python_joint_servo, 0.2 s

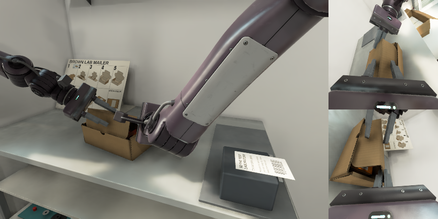R joints 43 49 -113 91 41 5 -16, 458 -89 891, 67 69 -28, 40 -2 92, 4. L joints 31 50 -82 104 -5 -5 -7, 415 4 904, 38 -76 -52, -77 5 -63, 41. Torso joints 861. Base. Camera -14 -390 1123, 86 39 -33, 42 -91 0
right.servo_j([0.745, 0.864, -1.974, 1.595, 0.712, 0.085, -0.274])
right.gripper.move(0.004)
left.servo_j([0.541, 0.870, -1.429, 1.818, -0.081, -0.081, -0.117])
left.gripper.move(0.041)
torso.move(0.861)
base.move(0.000, 0.000, 0.000)

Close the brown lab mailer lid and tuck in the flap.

right.servo_j([0.745, 0.863, -1.974, 1.591, 0.711, 0.096, -0.270])
right.gripper.move(0.000)
left.servo_j([0.631, 0.859, -1.384, 1.807, -0.341, -0.068, 0.119])
